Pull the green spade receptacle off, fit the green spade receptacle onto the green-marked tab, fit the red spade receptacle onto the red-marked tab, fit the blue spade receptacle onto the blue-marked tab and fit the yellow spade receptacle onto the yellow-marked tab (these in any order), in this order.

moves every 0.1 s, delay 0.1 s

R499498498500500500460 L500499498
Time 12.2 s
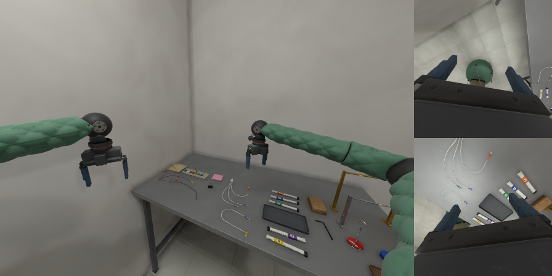C516 R570595431500600500591500542110e657558341 L404580372500600500591500542110e326540273

R495499501501501500460
R489501506502503499460
R478506513504506498460
R466510520506509497460
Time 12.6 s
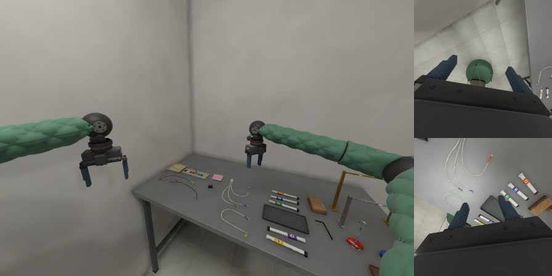C516 R566596434501600502592498539055e655557343 L404580372500600500591500542110e326540273

R458513526507511497479 L499499499
R453514529508513497500e461491537
R452515530509513498500e456491538
R450514530510513498500
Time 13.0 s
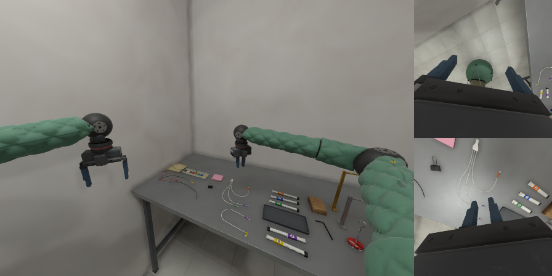C516 R548603446507599511597491522024e643555355 L405580372500600500591500542110e326540273

R451515530510513498500
R452515531511513499500
R452515531511513499500e447501533
R450515531511513500500e443500532
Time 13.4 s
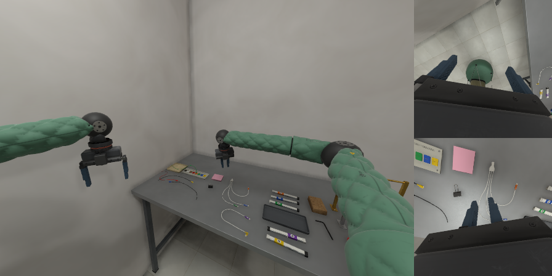C516 R528610460513596523599487500024e625553369 L405580371500600500591500542110e327540273

R451514530511513500500e442502529
R451515531511513500500e438506528
R451515531511512500500e437508525
R450515531512512501500e434510523
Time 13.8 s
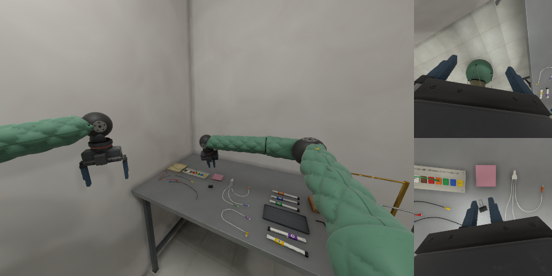C516 R507617474519592534597488479024e603553381 L405579371500600500591500542110e327540273

R452514530512512502500
R452514530512511502500
R455515530512511502500
R463516527510509501500e438518509
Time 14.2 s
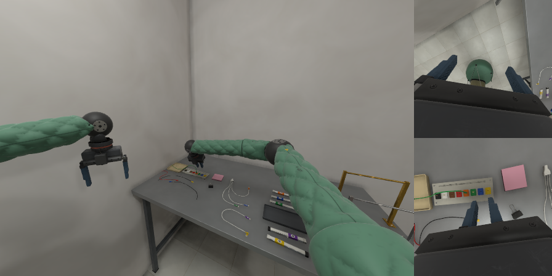C516 R486624488524586545592494461024e579557389 L405579371500600500591500542110e327539273

R476517523507506501500e450515505
R490517518505503501500e464518504
R500514513503502501500
R503509508
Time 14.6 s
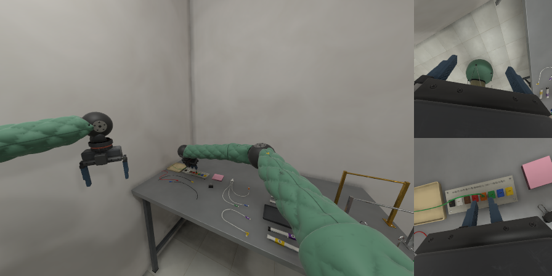C516 R478633497527582550588499453024e562562391 L406580371500600500591500542110e328539272

R503504503 L501498499
R502500501
hold
L500499499
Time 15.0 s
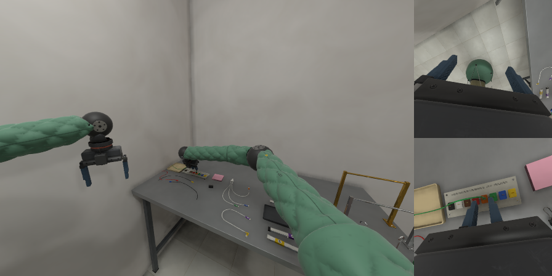C516 R478635499527582550588500453024e560564391 L405579371500600500591500542110e328539272

hold
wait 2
R501496497
hold
hold
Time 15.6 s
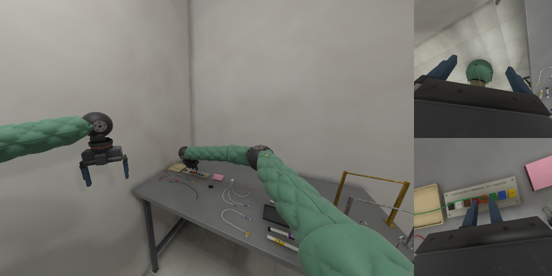C516 R478635499527582550588500453024e561564391 L405580371500600500591500542110e328539272

hold
R501503501500500500495
R502507503
R504511506
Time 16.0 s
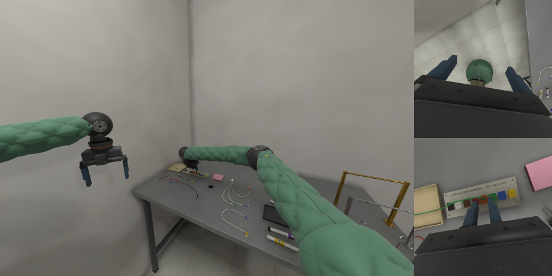C516 R479636499527582550588500453019e561564392 L405580371500600500591500542110e328539273

R504513507501499500500
R504513506
R504509505
R503506503
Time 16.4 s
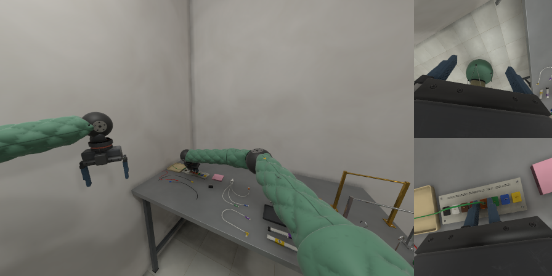C516 R480642502527582551588500453019e559568391 L405580371500600500591500542110e328539272

R502504502
R501501501
hold
hold
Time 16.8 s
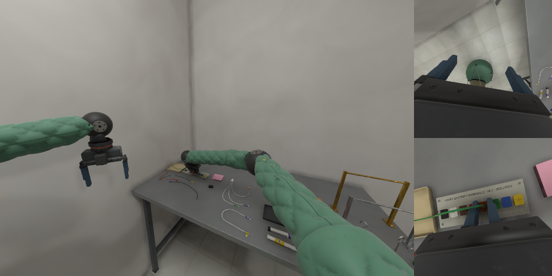C516 R481644504527582551588500453019e559570392 L405580371500600500591500542110e328539272

R500498498500500500481
hold
hold
hold
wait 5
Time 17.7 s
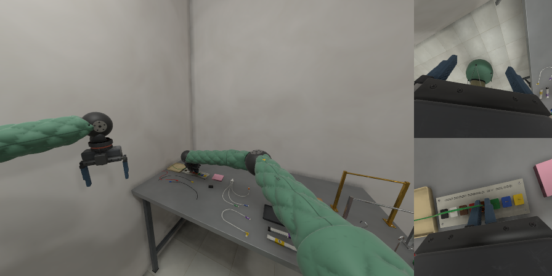C516 R481644504527582551588500453009e559570392 L405580371500600500591500542110e328539272

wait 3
R499498499
hold
hold
R499496499e486502500
R499493499
R499488499
R499483499
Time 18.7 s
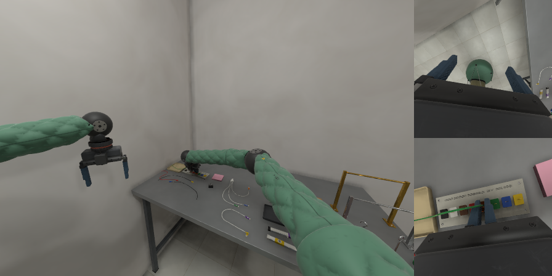C516 R481644504527582550588500453009e558568392 L405579371500600500591500542110e328539272

R499480499
R499479499502500500500
hold
hold
